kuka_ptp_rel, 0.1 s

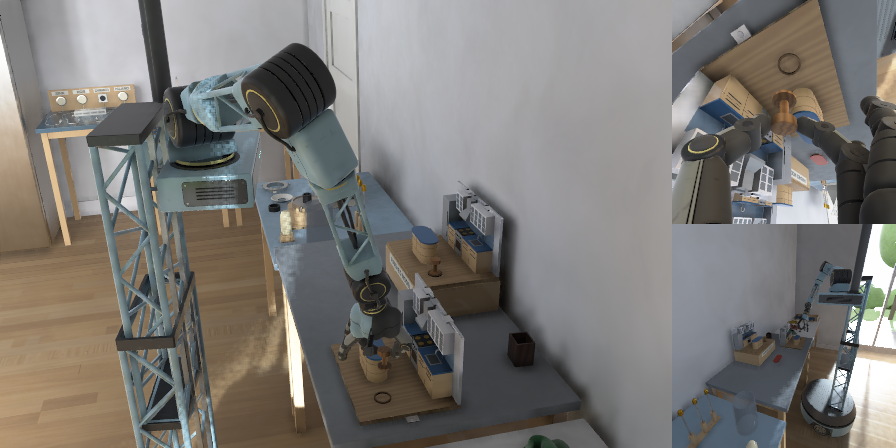R joints 66 70 26 124 -63 4 -148, 451 -177 161, 16 39 -91, -93 37 -1, 26, tips 0 -26 176, 30 94 177, 0 23 178, -30 95 176. Torso joints 896. Base. Camera 301 -1463 1046, 4 92 -40, 100 -5 -3

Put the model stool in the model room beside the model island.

PTP_REL {A1 -1.16, A2 1.66, A3 -1.43, A4 -1.39, A5 -0.43, A6 -1.31, A7 0.20}
GRIP(10.7)
